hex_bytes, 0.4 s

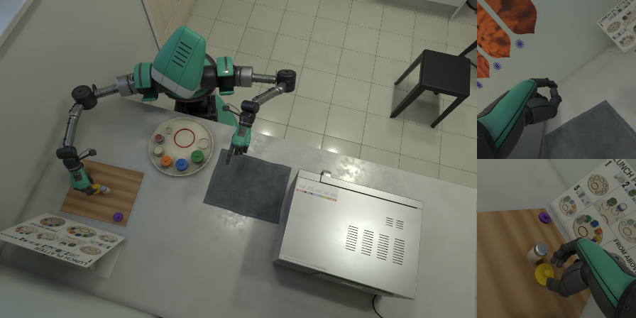R -715 1462 428, 0 100 0, 29 0 -96, 28, tips 15 25 124, 24 68 125, 6 68 125, -10 40 66, -22 39 60. L -21 1285 521, -14 88 -45, 26 47 85, 0, tips 33 -78 95, 29 -110 121, 5 -40 64, -10 -38 59, -22 -38 54. Base. Camera 1522, 0 93 36, 100 0 0

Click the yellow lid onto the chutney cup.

8038059418037E3803CAF80283D7F27F87DF7F98007F27FA800800800800800800800800800800800800FFF800800800800800800800800800800800800800800800800800800
